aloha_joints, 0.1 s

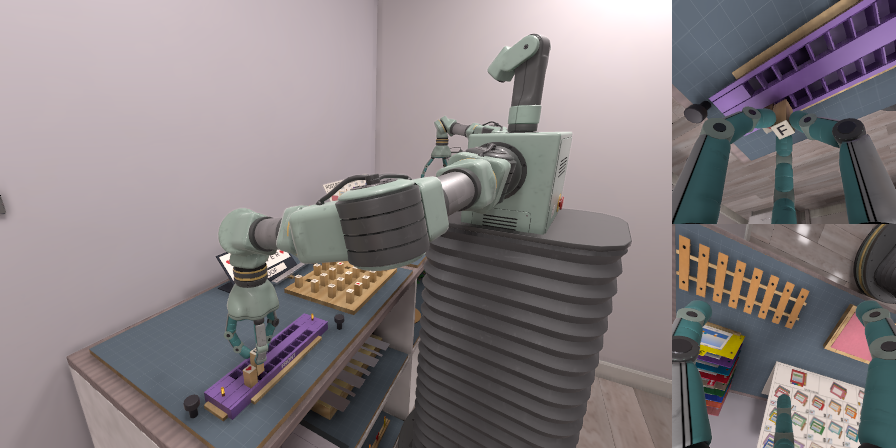R joints 111 64 -104 48 -130 124 30, 471 -641 280, 0 0 -100, 0 100 0, 142, tips 0 -82 147, 71 41 147, -71 41 147. L joints 101 94 -115 100 -123 92 -102, 317 590 90, -1 3 -100, 14 -99 -3, 17, tips 0 15 146, 16 -9 146, -14 -8 147. Torso joints 382. Base. Camera -131 872 492, 62 -73 -28, -77 -64 -2
[1.764, 1.642, -2.003, 1.747, -2.140, 1.607, -1.788, 0.12, 0.000, 0.015, 0.146, 0.016, -0.009, 0.146, -0.014, -0.008, 0.147, 1.946, 1.124, -1.813, 0.844, -2.275, 2.172, 0.519, 1.00, 0.000, -0.082, 0.147, 0.071, 0.041, 0.147, -0.071, 0.041, 0.147, 0.382, 0.000, 0.000, 0.000]

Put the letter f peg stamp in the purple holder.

[1.762, 1.641, -2.005, 1.725, -2.105, 1.603, -1.814, 0.01, 0.000, 0.013, 0.145, 0.009, -0.008, 0.143, -0.006, -0.005, 0.143, 1.946, 1.124, -1.813, 0.844, -2.276, 2.172, 0.519, 1.00, 0.000, -0.082, 0.147, 0.071, 0.041, 0.147, -0.071, 0.041, 0.147, 0.382, 0.000, 0.000, 0.000]
